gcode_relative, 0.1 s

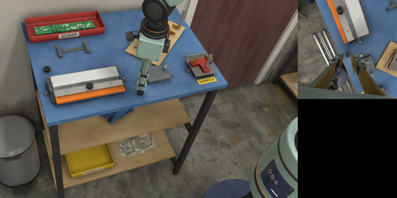R 485 -475 958, 1 -1 -100, -51 -86 0, 34. Camera 911 261 1869, -35 -54 -76, -91 37 15

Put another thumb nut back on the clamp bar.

G91 G1 X-0.6 Y-0.5 Z-3.9 A0.2 B0.4 C1.4 S34.2
